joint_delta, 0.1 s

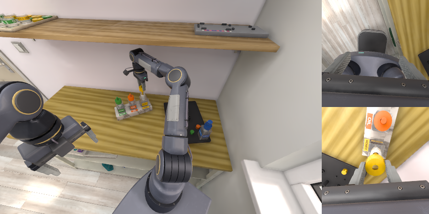R joints 51 44 53 53 -54 91 -85, 517 -523 215, 0 0 -100, 96 -28 0, 42. L joints -58 19 -7 89 -10 89 53, 308 -25 368, 0 0 -100, 0 -100 0, 110. Torso joints 557. Base. Head -54 47. Camera 20 -66 730, 40 -55 -74, -81 -59 0

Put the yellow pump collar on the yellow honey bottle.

R498502500499501499497495 B500500500 E501500
